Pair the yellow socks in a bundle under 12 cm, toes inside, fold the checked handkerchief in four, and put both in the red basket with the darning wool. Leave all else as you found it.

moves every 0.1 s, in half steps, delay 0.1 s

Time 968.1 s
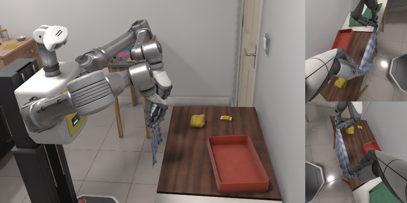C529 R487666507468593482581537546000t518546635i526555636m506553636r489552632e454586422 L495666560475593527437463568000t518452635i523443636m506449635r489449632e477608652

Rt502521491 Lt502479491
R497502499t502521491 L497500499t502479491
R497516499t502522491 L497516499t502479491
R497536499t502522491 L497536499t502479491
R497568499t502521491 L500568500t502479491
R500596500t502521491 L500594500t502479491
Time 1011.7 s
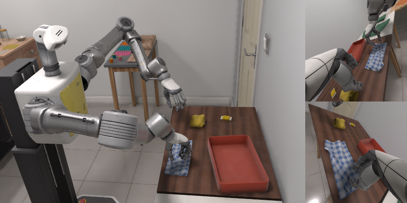C529 R512713507490599497589511543031t515528634i525574635m506575635r489576631e468617423 L516690578511598486442518579055t513484634i524414636m506414635r489413631e452608673

R497526497496514501500
R497530497498506501500
R497530499
R499524498
R497516499
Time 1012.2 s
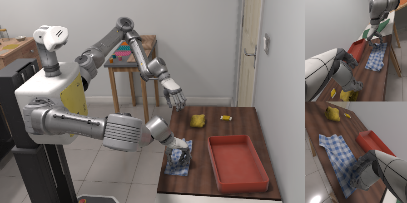C529 R512719506487599495594514532031t515527634i525574635m506575635r489576631e470622426 L516690578511598486442518579055t513484634i524414636m506414635r489413631e452608673

hold
hold
Rt500501500i500498500m500498500r500499500
Rt501504500i500495500m500495500r500496500
Rm500495500
Rt501504500i500495500m500495500r500496500
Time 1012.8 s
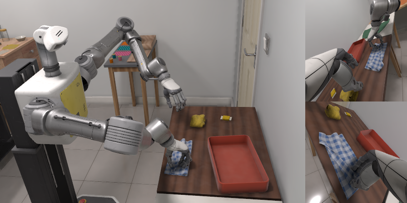C529 R512722507487599495594514533028t515528634i525572635m506573635r489574631e471624426 L515690578511598486442518579055t513484634i524414636m506414635r489413631e452608673

Rt501503500i500495500m500495500r500496500
Rt500503500i500495500m500495500r500496500
Rt500503500i500495500m500495500r500496500
Rt500503500i500495500m500495500r500496500
Rt501503500i500495500m500495500r500496500
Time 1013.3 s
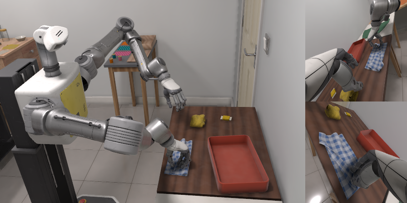C529 R512722507487599495594514533014t516534634i525564636m506564635r489567631e471624426 L516690578511598486442518579055t513484634i524414636m506414635r489413631e452608673

Rt501503500i500494500m500495500r500496500
Rt501504501i500494500m500495500r500496500
Ri500494500m500495500r500496500
Rt501504500i500494499m500494500r500495500
Rt501506500i500494499m500494500r500495500
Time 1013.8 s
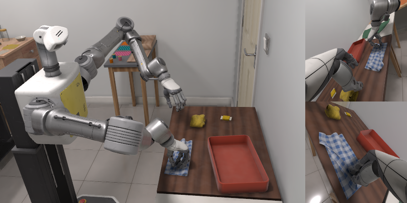C529 R512722507487599495594514533002t517539635i525556636m506557636r489561631e471624426 L516690578511598486442518579055t513484634i524414636m506414635r489413631e452608673

Rt501506500r500495500
Rt501506500r500495500
Rt501508499r500495500
Rt501508498i499497499m500497499
Rt502516494i498493497m500495497
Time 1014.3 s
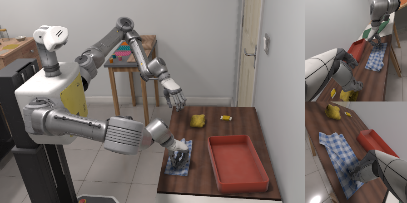C529 R512722507487599495594514533000t517542636i525552635m507552636r489554631e471624426 L516690578511598486442518579055t513484634i524414636m506414635r489413631e452608673

Rt503523491i496489495m499493496
Rt503523491i496488495
R497498497t502522491
Rt502521491i497486494
R495498498t502521491
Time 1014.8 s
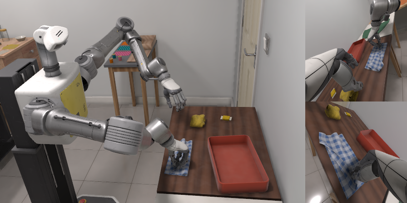C529 R512722506487599495594514533000t518546635i526553635m506551635r489552631e470624426 L516690578511598486442518579055t513484634i524414636m506414635r489413631e452608673

Rt502521491
R495500498t502520492i494489495
R495500498t502520492
Rt502520492
R495498498t502520492
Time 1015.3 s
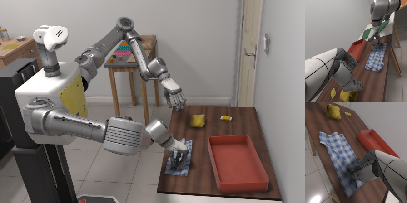C529 R511722506487599495594514533000t518547634i527553636m506551635r489552631e470624425 L516690578511598486442518579055t513484634i524414636m506414635r489413631e452608673

Rt502519492
R495498498t502519492
Rt502519492
Rt502519492
R497500499t502519492
R496500499t502519492
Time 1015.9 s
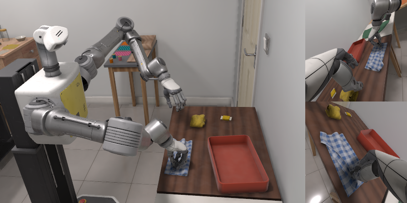C529 R511722506487599495594514533000t518548634i527554636m506551635r489552631e470624425 L516690578511598486442518579055t513484634i524414636m506414635r489413631e452608673

Rt502519492
Rt502519492
Rt502519492
Rt502519492
Rt502519492
R497498497t502519492
R494492496500498500500t502519492
R489484493501494497500t502519492
R487476492501490497500t502519492
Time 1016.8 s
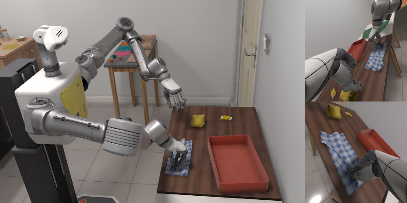C529 R510722506487599495593514533000t518548634i527554636m506551635r489552631e470624425 L516690578511598486442518579055t513484634i524414636m506414635r489413631e452608673

R484472491503488497500t502519492
R484474491501488497500t502519492i495487495
R487480494501490497500t502519492
R492488496t502519492e497488497
Rt500499500i498501500m501504500r500503500e501494502
